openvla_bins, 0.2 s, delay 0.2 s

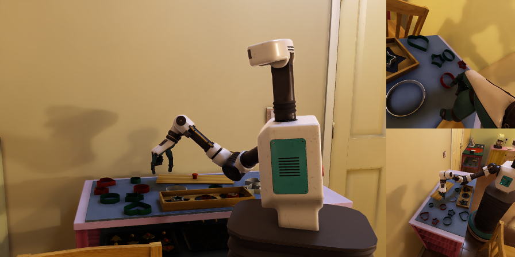R -139 185 1626, 0 99 15, -89 7 -45, 40, tips 15 9 125, 15 84 126, 6 43 74, -10 40 66, -22 39 60. Base. Camera 532, 0 -99 -16

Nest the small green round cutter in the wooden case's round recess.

98 126 148 128 170 134 108 128 128 128 128 128 128 128 128 128 128 128 128 128 128 128 128 128 128
